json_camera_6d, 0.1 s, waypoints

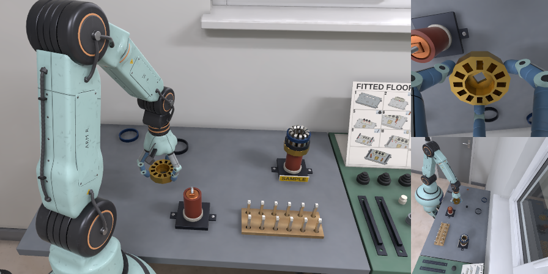R -127 98 1088, 0 78 62, -74 -42 53, 76, tips 0 -46 146, 40 23 146, -40 23 146. Base. Camera 1755, -1 -79 -62
{"arm": {"position": [-0.127, 0.098, 1.088], "rotation": [-0.673, 0.459, -0.580, -0.739, -0.420, 0.526], "gripper": 0.076, "thumb": [0.000, -0.046, 0.146], "index": [0.040, 0.023, 0.146], "middle": [-0.040, 0.023, 0.146]}, "base": [0.000, 0.000, 0.000]}

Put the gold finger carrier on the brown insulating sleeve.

{"arm": {"position": [-0.085, 0.097, 1.051], "rotation": [-0.817, 0.360, -0.451, -0.577, -0.503, 0.644], "gripper": 0.060, "thumb": [0.000, -0.026, 0.142], "index": [0.016, 0.009, 0.139], "middle": [-0.015, 0.009, 0.139]}, "base": [0.000, 0.000, 0.000]}
